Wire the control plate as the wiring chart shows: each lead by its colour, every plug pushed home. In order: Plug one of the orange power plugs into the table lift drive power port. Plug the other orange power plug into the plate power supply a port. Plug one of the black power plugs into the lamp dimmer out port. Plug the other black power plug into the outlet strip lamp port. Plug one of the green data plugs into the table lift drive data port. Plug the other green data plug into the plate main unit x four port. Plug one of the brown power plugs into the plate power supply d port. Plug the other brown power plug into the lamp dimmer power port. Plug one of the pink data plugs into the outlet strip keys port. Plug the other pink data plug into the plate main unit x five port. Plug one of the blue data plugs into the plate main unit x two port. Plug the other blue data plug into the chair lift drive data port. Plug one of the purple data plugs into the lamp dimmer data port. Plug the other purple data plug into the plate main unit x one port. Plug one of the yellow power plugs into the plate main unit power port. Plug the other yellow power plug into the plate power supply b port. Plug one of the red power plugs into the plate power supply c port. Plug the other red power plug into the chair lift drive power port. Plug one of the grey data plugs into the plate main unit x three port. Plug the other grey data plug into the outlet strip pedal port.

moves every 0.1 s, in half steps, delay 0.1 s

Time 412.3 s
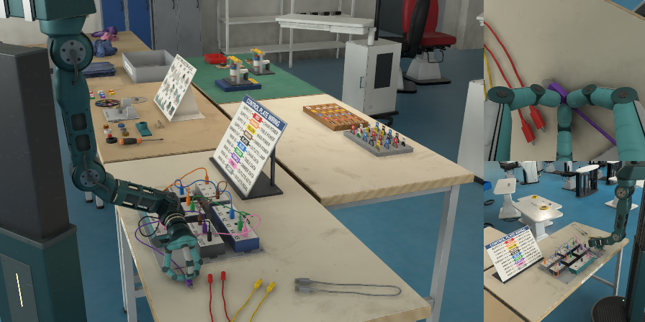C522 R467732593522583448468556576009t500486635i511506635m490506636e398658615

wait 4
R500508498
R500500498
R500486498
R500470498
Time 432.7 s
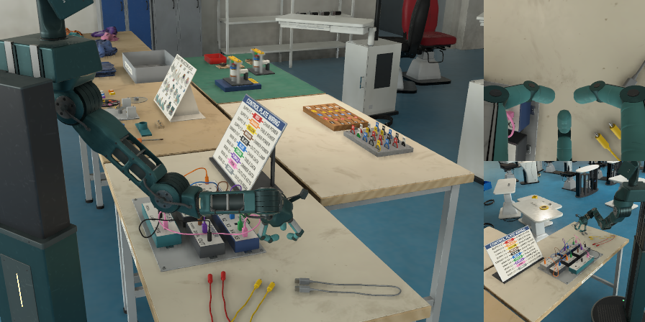C522 R533709612523590537491540409028t500478637i519511637m481511636e456666595

R436552409518520514500
R442548421516520512500
R450542438513518508500
R462536454509514507500
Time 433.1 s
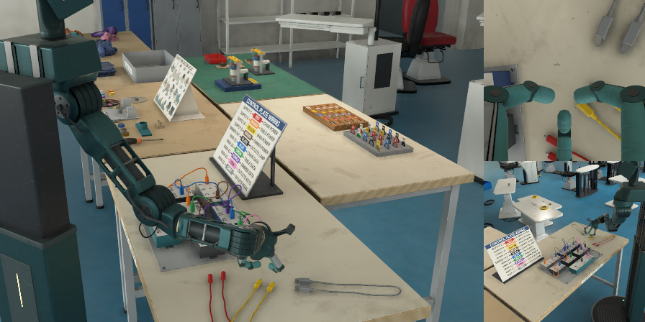C522 R520720593521586546473550418028t500478637i519511637m481511636e447670585

R479520476504508503500
hold
hold
hold
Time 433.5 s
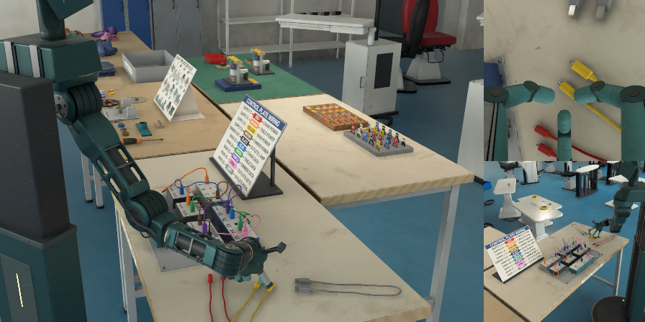C522 R515725587522585548466553422028t500478637i519511637m481511636e443671582

R502516500500496502500
R502530500500494502500
R502530502
R500522502
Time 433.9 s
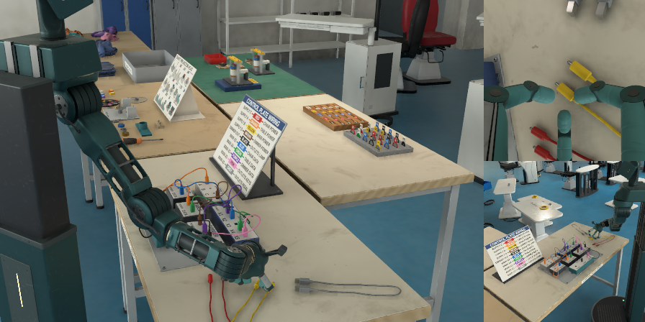C522 R515728587520585549467553422028t500478637i519511637m481511636e446668580

R500518500
R500516500t500503500i498499500m502499500
R498514500t500505500i496498500m504498500
Ri497498501
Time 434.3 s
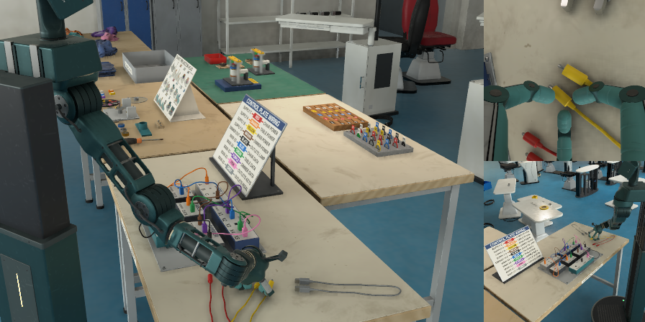C522 R515731587520585549468553421026t500478637i518510636m481511636e448665579

Rt500504500i497498501m504498500
Rt500504500i497498501m504498500
Rt500504500i496498501m504498501
Rt500499500m500500501
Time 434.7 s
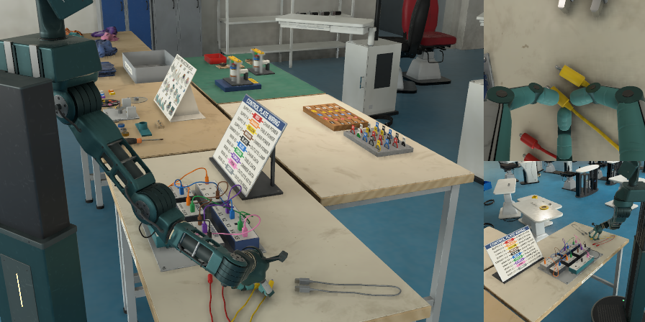C522 R516732586521585548469552421017t500484637i515508636m486508636e449665578

R495510507i496497500m499500500
Ri495497500
hold
Ri496498500
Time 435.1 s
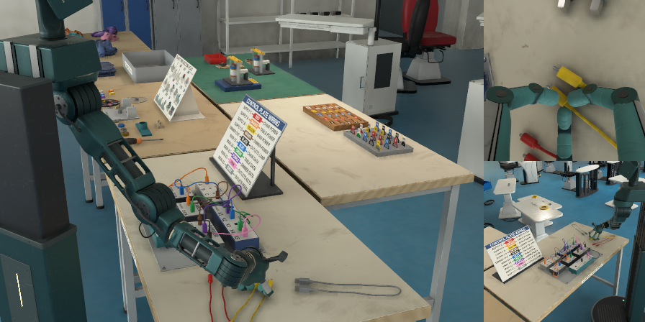C522 R516732586521585548468552421014t500483636i511506636m486508637e449664578

Ri496497500
Rt500502499i497499498m502499499
Rt500504498i495497496m505497497
Rt500504498i496498496
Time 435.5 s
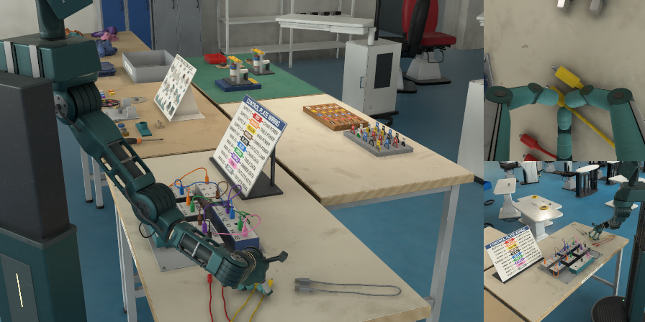C522 R516732586520585548468552421012t500483636i508505637m486508636e449664578

hold
R497510506
Rt500502499i496498497m505497497
R497512506i495497497
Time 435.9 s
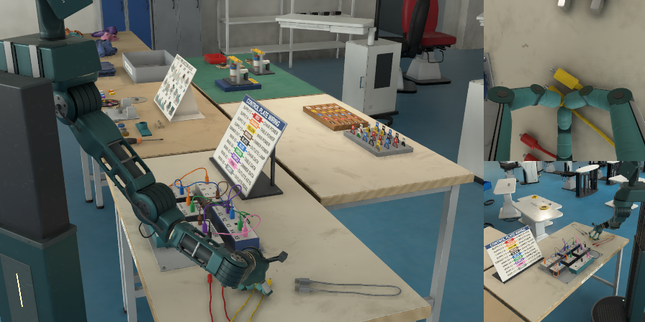C522 R516732586520585548468552421009t500486634i508504635m487507636e449664578

R497514506t500503499i494497496m506496496
R497516506m507496496
Rt500503499i493496495
Rm508495495
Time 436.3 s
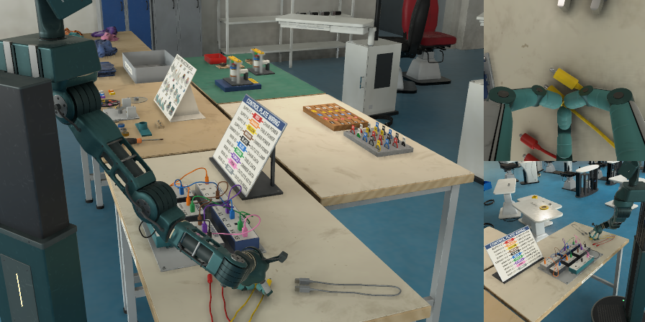C522 R516732586520585549468553421007t500488633i508504635m487507635e450663578

Rt500503500i492495494m509495494
R497514506
R497508506
R497500506
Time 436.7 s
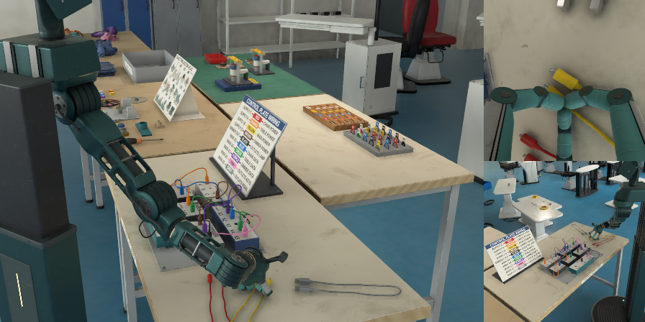C522 R516732586520585548468552421006t500490632i507504635m487507636e450663578

R497486506
R497472504t500502500i491495493m510494493
R497460504
R496460502i491495493
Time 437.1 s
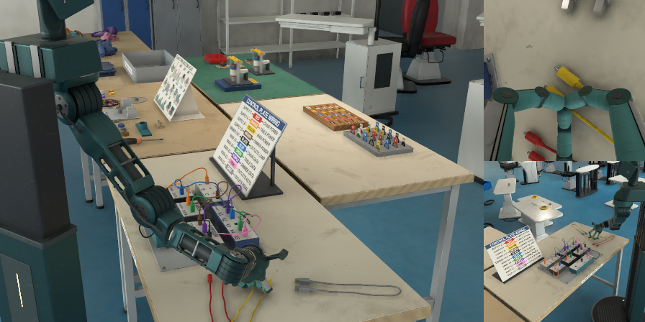C522 R515729587519585549468552421003t500491632i507504636m489506635e447667580

R498474500t500501500
Rt500501501i492495495m508496496
Rt500500502i493496496m506496497
Rt500500501
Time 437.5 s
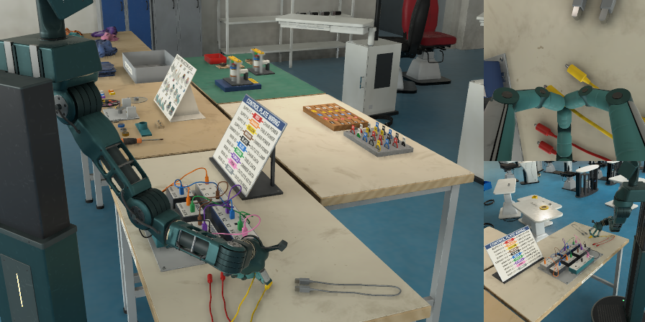C522 R515724587520585549468552421003t500491632i507504636m489506635e445670581

Rt500501500i492495494m507496495
hold
R500496500
R500486500e500488500
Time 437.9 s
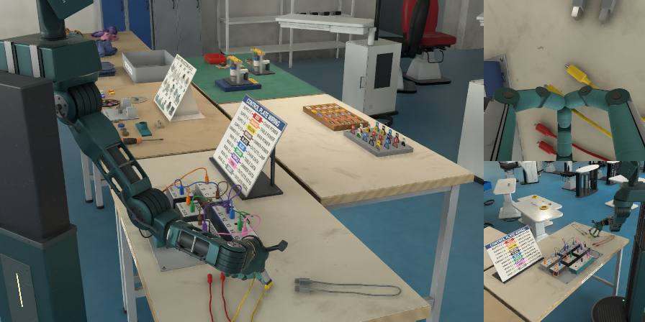C522 R515724587520585549468553421003t500491633i507504637m489506636e445670581

R500472502e500472500
R498460502e500458500
R498450500e498456500
R498446500e498456500
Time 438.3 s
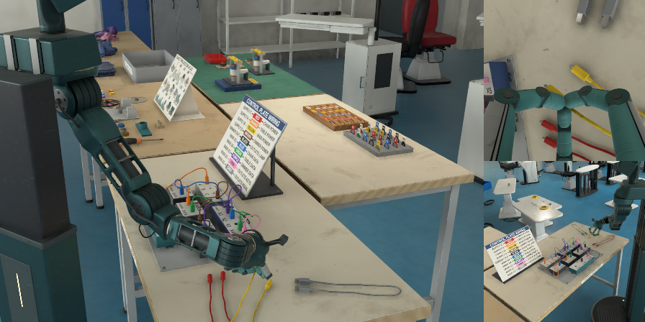C522 R515718587520585549468553421003t500492633i507504637m489506636e445665581

R500448500e500456500
R500454500e500456500
R500454500e500456500
R500456500e500456500
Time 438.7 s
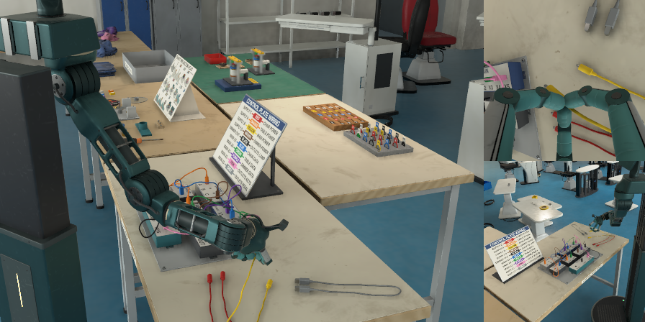C522 R515707587520585549468553421003t500492633i507504637m489506636e444656581

R500458500e502456500
R500458500e502456500
R500456500e500456500
R500458500e500456500
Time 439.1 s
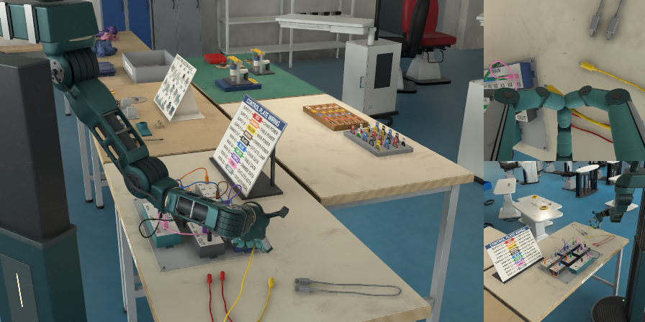C522 R515698587520585549468553421003t500492633i507504637m489506636e444646581

R498460500e500456500
R498468500e502454498
R500480500e504464498
hold
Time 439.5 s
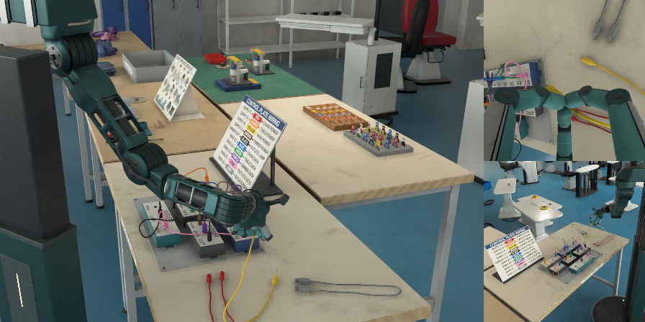C522 R515690587520585549468553421003t500492633i507504637m489506636e444637581

R500498502
hold
hold
hold
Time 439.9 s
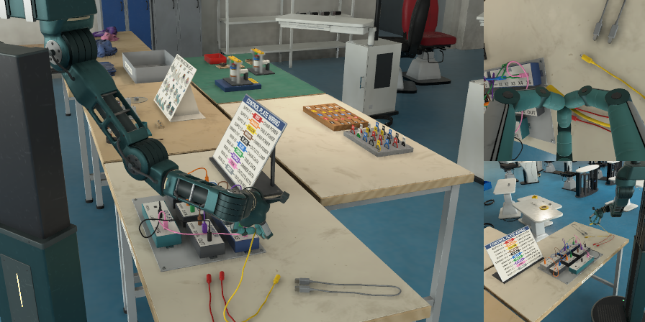C522 R515689587520585549468553421003t500492633i507504637m489506636e445635581

R505472495493496491500m508495495
R513442490486494482500
R518414486479492474500i491495494
R520396485472494469500
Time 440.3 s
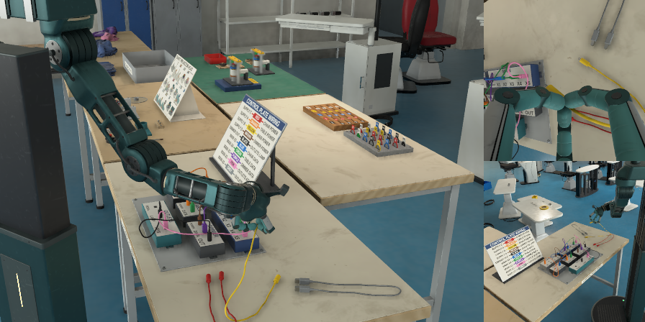C522 R517683586524586545473550418003t500492633i507504637m489506637e443637582

R520380485467494462500
R518368486462496458500t500503499i490494492m509495493
R516362486460496457500i489494491m511494492
R513360488460498457500t500504498i488493490m512493491
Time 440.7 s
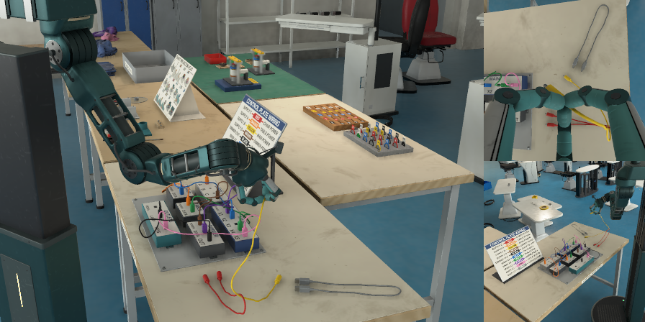C522 R521659582545585526488535407003t500492634i507504637m489506637e441639585

R509360493462498456500
R505362495462500456500
R501362496460500457500i487493490
R499364496460500459500
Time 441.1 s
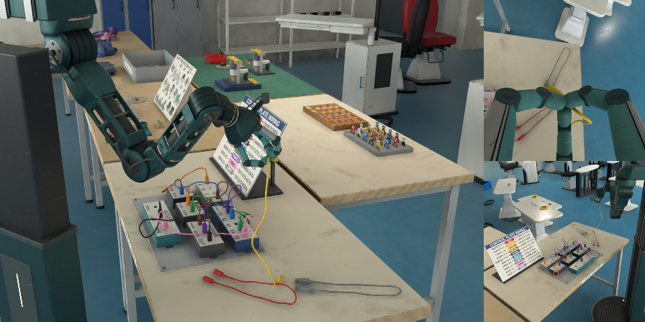C522 R524630580570571504496510401002t500492634i507504637m490506637e444637584

R498364498462502458500t500504497
R501370506465500460500
R513402541476492471500
R528438581488482483500
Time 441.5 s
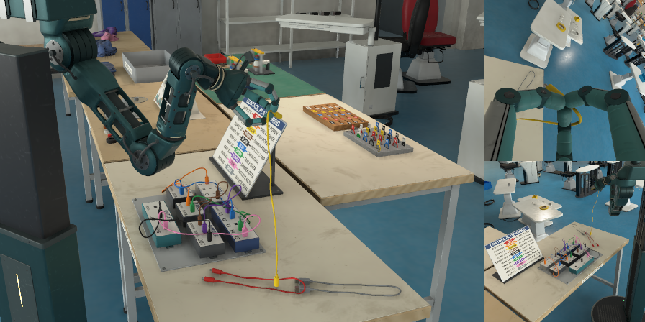C522 R524601579588546487494484402002t500492634i507504638m490506637e450632583

R538462606495476493500
R541472616498474498500
R541484618501474504500
R541494618501476508500
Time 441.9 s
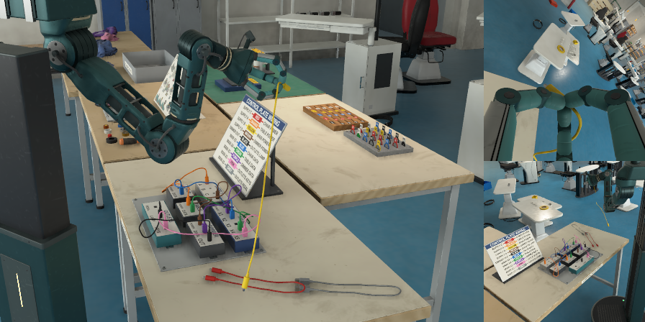C522 R531590599592538498507478403002t500492634i507504638m490506637e458626591

R539502616502476512500
R539510616502476516500
R539522614503476524500
R540530612502478530500
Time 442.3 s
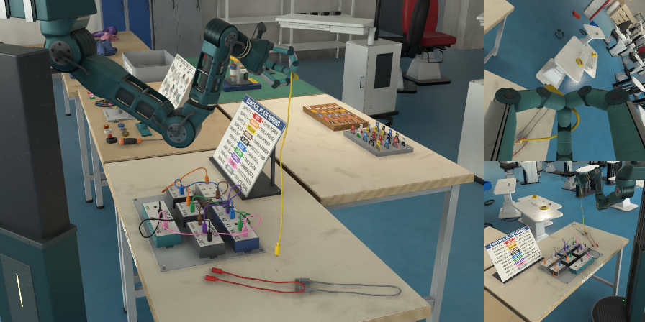C522 R540591624588546515526480406002t500492634i507504638m490506637e466620604

R549534601501482536500
R557536587497484543500
R551534570494486545500
R537530556493488543500
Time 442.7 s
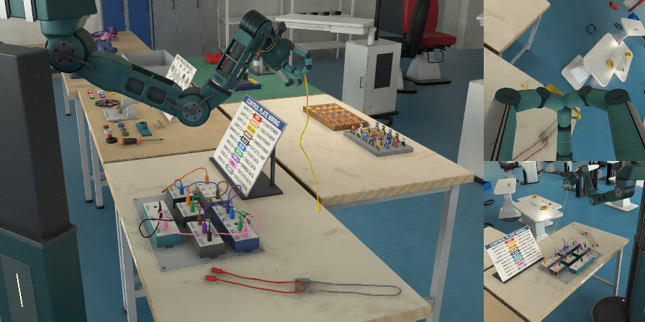C522 R549598646570567526543489410002t500492634i507504638m490506637e474608615

R518524544491490541500
R503520538491492539500
R487530526491492537500
R477550511492494535500
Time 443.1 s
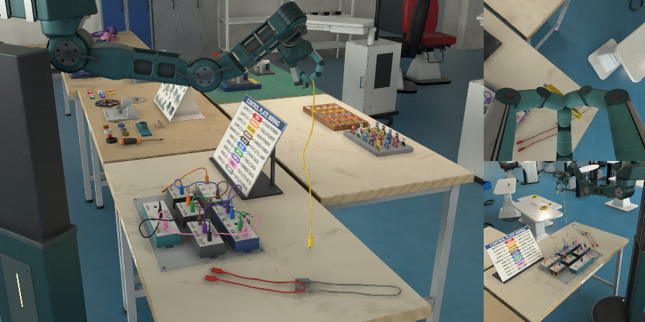C522 R554605657544586525552499414002t500492634i507504638m490506637e480587622

R474578489494500529500
R480606468494506519500
R487598463495508511500
R493552479
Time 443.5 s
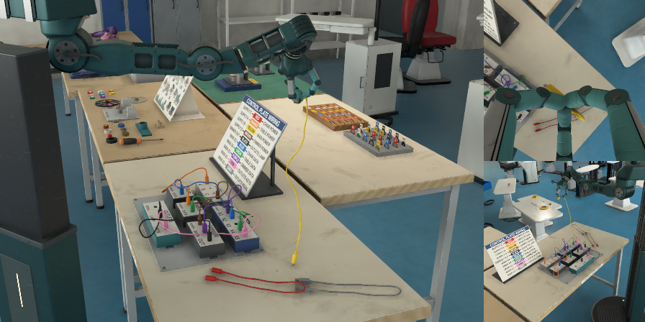C522 R548620656525595521552505415002t500492634i507504638m490506637e480585622

R497510494500502502500
R498498500
hold
hold
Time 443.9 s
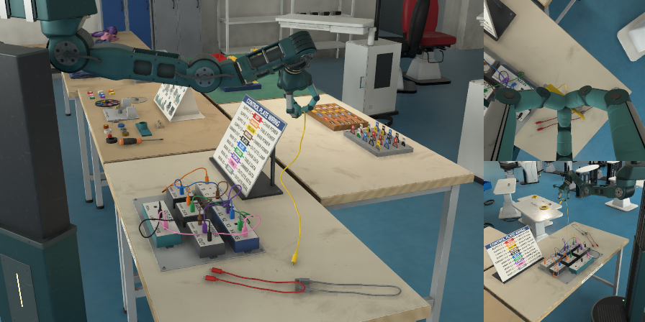C522 R548627653523595520550506414002t500492634i507504638m490506637e479590621

R489550479499504504500
R478602456495508509500
R465630446495510511500
R461624446495510509500
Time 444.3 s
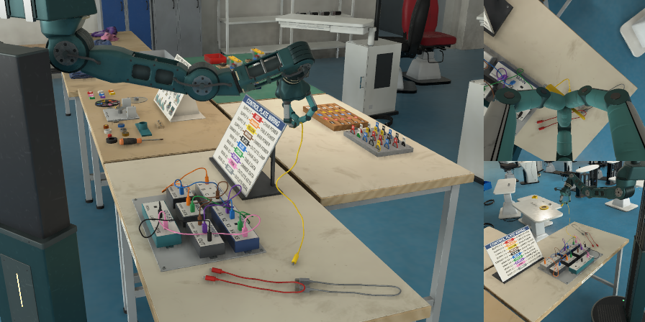C522 R545637649520596517547506412002t500492634i507504638m490506637e478598619

R453620446495510509500
R447616446493508509500
R439614445493508509500
R433610448493508509500
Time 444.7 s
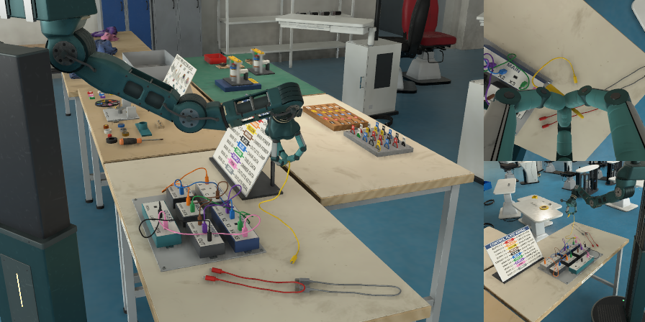C522 R536663637515598513541505409002t500492634i507504638m490506637e469617614

R429606449493508509500
R423604449493508509500
R415602452493506509500
R412598459493504509500
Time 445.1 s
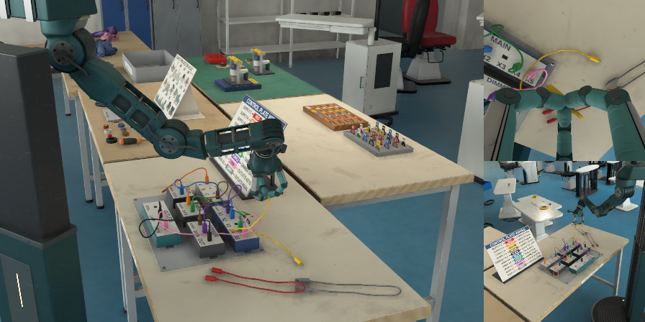C522 R521686626510599507535503406002t500492634i507504638m490506637e456634610

R409592467493502511500
R410586473493500511500
R421578482495500509500
R436566492497500504500
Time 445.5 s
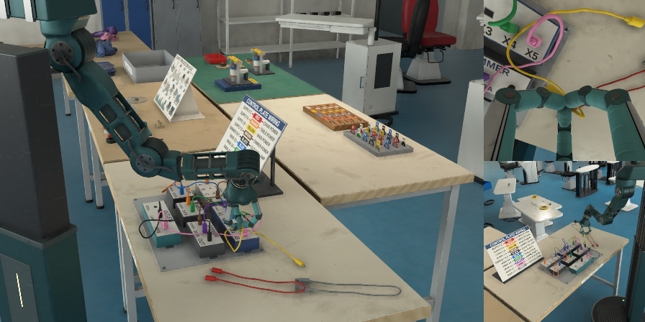C522 R502706618503600503533502406002t500492634i507504638m490506637e441646608

R455550498496500502500
R472538502496500502500
R487530506
R493524507
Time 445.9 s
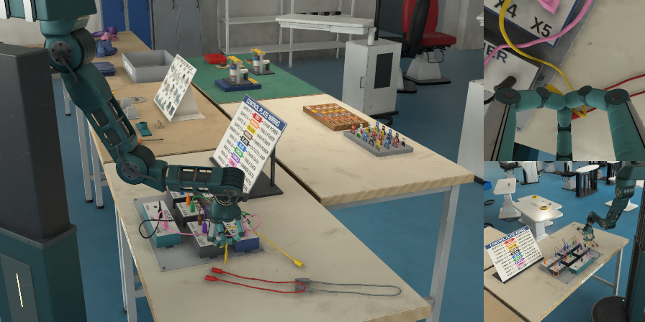C522 R491717617500600500533500406002t500492634i507504638m490506637e433650609

R495508511
R494494515
R494484519
R493480521
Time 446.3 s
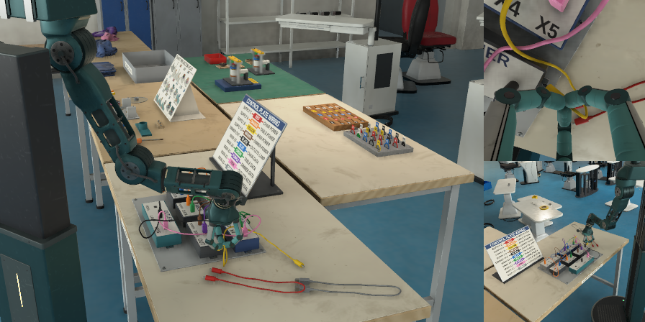C522 R490719619500600500533500406002t500492634i507504638m490506637e431651610

R491480523
R491484525
R492490529
R490494530
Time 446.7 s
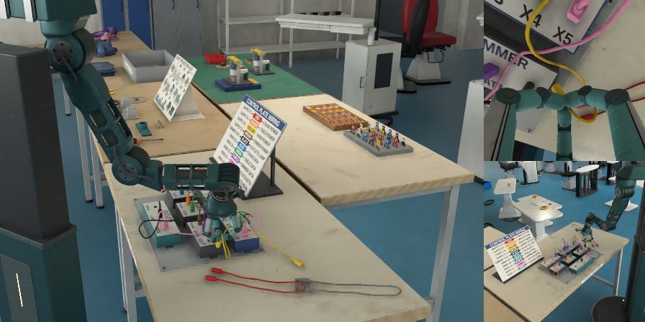C522 R488716623500600499533500406002t500492634i507504638m490506637e429652612

R489498526
R492500519
R497496510
R498490502
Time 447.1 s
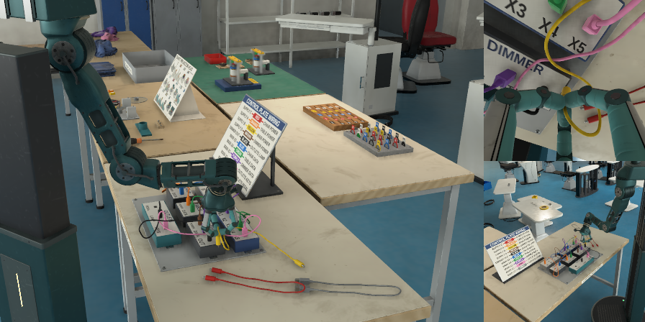C522 R487714628500600500533500406002t500492634i507504638m490506637e427653614

R500480498
R500474498
R502482500
Rt500504498i490494492m508495494
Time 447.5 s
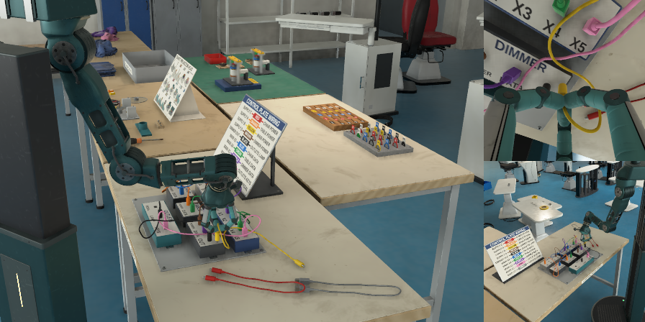C522 R487711629500600500533500406000t500491634i506503637m492505636e427653614

R502498500t500503498i491495493m507496495
hold
R502496502
R511480511499500496500t500504498i490494492m508495494
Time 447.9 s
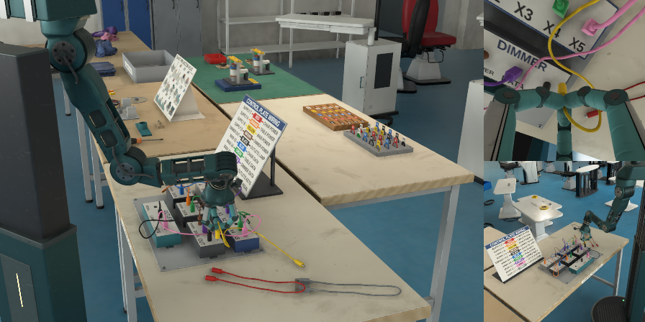C522 R487710628500600500533500406000t500491634i506503637m492505636e427653614

R523460525499502492500
R532442542499502490500
R536432558498500488500
R536426578498496488500
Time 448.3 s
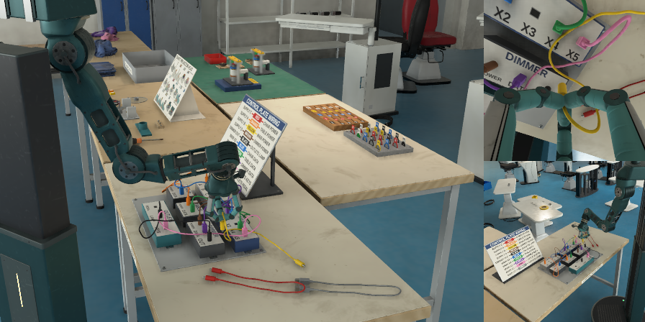C522 R491702633504600499532498405000t500491635i506503637m492505636e429652615

R530430597499492490500
R519442615497484494500
R506462624494476499500
R488490629491468505500
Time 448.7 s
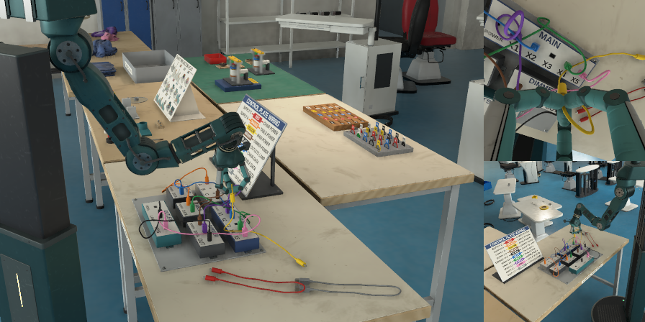C522 R497688653511599498538494408000t500491635i506503637m492505636e436648623

R472514627487462510500
R460536612487460510500t500505497i489494491
R456550596487462510500i488493490m510494492
R457552574489466507500t500506496i487492489m511494491
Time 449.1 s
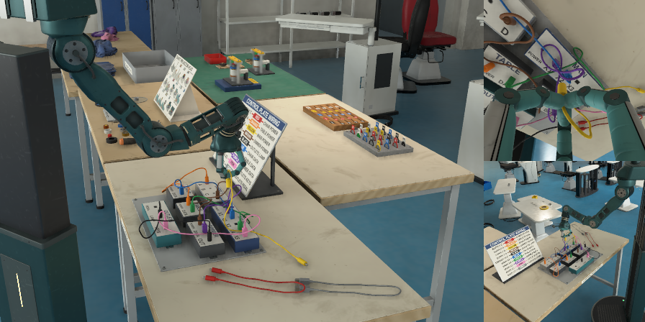C522 R492690678507599491561489421000t500491635i506503637m492505636e441641639

R464546553491474505500t500507496m512493491
R476544531494482503500
R488540516498490502500
R495538505t500506496i488493490m510494492
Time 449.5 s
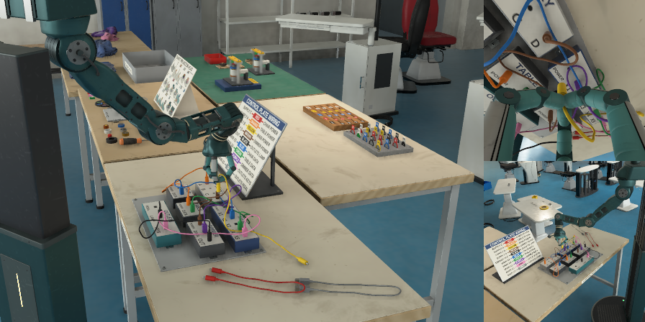C522 R485700691506599485575486436000t500492635i506503637m492505636e442636649

R500536500500500500500t500504498i489494492m508495494
R500534500t500504497
R500528500
R500516500i489494491
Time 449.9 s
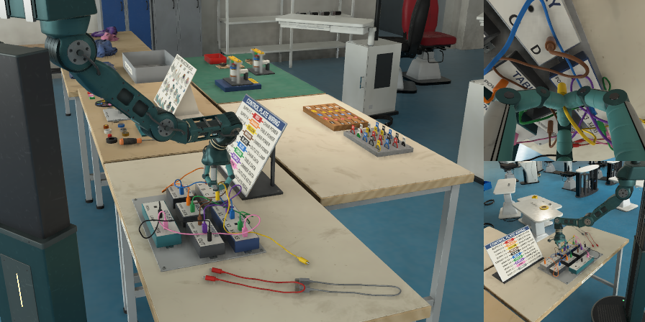C522 R484708691505599484576486437000t500492635i506503638m492505636e443635650

hold
hold
hold
R502504498
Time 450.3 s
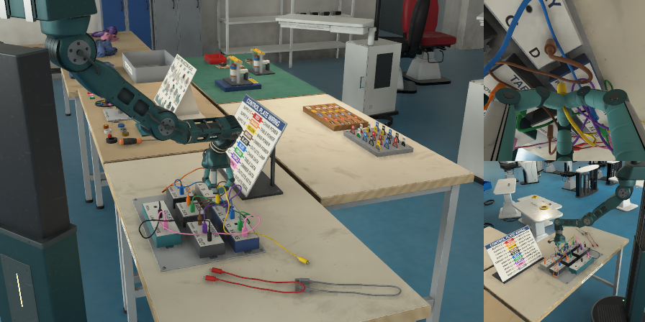C522 R484710691505599484576486437000t500492635i506503638m492505636e444634651

R504506498
R506506497
R508506497
R509504495
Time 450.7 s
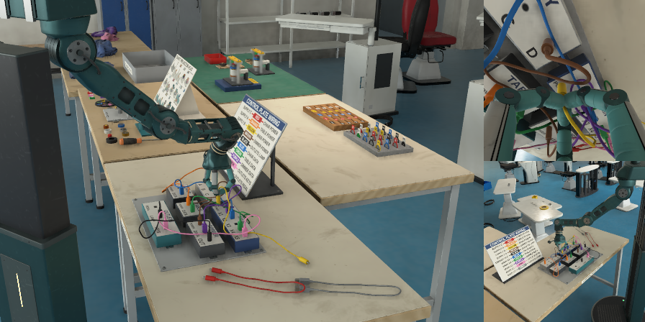C522 R485711691505599484576486437000t500492635i506503638m492505636e444633651

R511502495
R513502494t500505497m509495493
R515502494
R515502494t500503498i491495493m507496495
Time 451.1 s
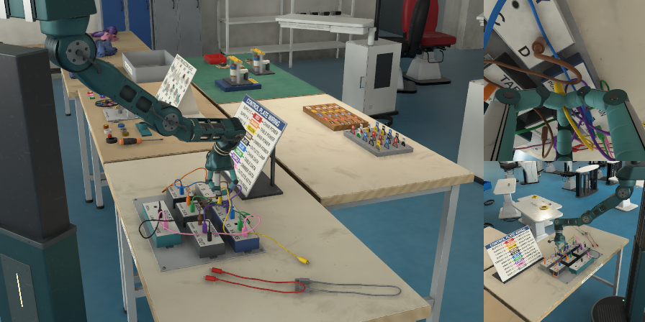C522 R487712690505599485576486437000t500492635i506503638m492505636e447631651

R515502494t500503499i492495494m506496496
R513500492t500502499m506497496
R513500492
R511500493
